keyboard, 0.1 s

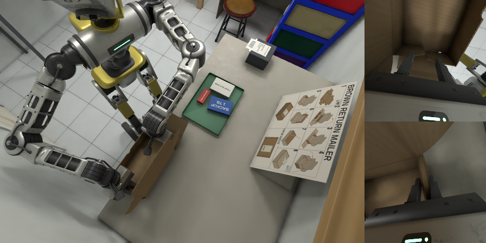R -183 804 3, 47 85 -26, -52 3 -85, 20. L -90 763 206, -3 100 0, -85 -3 53, 53. Base. Camera 1702, 1 94 35, 100 -1 0

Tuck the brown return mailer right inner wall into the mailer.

R> r1 x8 L> z2
